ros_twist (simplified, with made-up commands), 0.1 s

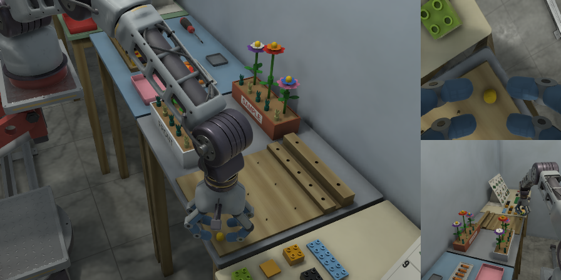R 526 -693 53, 0 1 -100, -86 50 1, 27, tips 18 -22 131, 18 21 131, -18 21 130, -18 -21 131. Base. Camera 286 -1161 734, 33 69 -64, 90 -43 0

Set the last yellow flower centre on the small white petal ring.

twist: {linear: {x: 0.000, y: 0.000, z: 0.000}, angular: {x: 0.00, y: 0.00, z: 0.00}}
gripper: {position: 0.027}
thumb: {thumb_x: 0.000, thumb_y: 0.000, thumb_z: 0.000}
index: {index_x: 0.000, index_y: 0.000, index_z: 0.000}
middle: {middle_x: 0.000, middle_y: 0.000, middle_z: 0.000}
ring: {ring_x: 0.000, ring_y: 0.000, ring_z: 0.000}
cmd_vel: {linear: {x: 0.000, y: 0.000}, angular: {z: 0.00}}
